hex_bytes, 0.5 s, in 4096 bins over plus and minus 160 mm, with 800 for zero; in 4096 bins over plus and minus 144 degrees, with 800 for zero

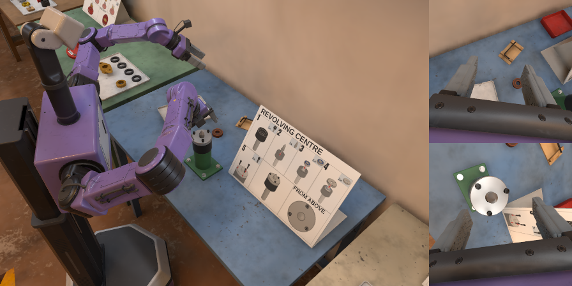R -53 861 929, 25 92 32, 79 -38 47, 94. L -61 782 1237, 76 65 4, 6 0 -100, 68. Base. Camera 1883, -1 71 70, 100 1 0

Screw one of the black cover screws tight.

79A7A782F8D682759A0108007FA80580080080047E800800800
